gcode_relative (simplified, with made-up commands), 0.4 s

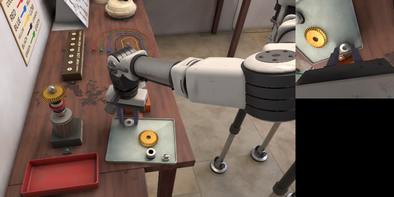R 675 -81 26, -1 -1 -100, 87 -50 -1, 37. Camera 785 413 609, -24 -68 -70, -95 32 1

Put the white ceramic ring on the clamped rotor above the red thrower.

G91 G1 X0.3 Y-0.1 Z-5.9
